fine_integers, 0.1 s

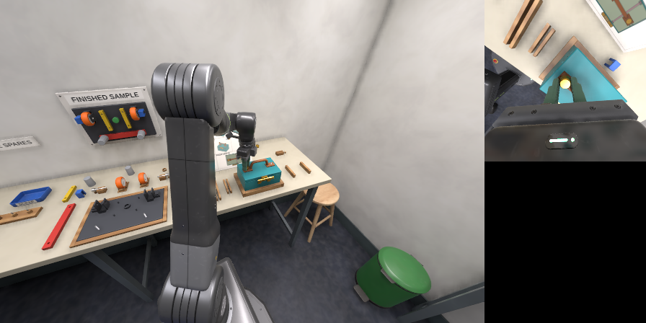R 422 -349 123, 0 0 -100, 61 -79 0, 23. Base. Camera -93 -44 613, 69 -38 -61, -48 -87 0
42183,-34940,12291,-29705,-10199,-54,2290,0,0,0

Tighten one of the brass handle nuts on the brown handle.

42130,-34867,12308,-29992,-9284,-48,3790,-17,-2,0
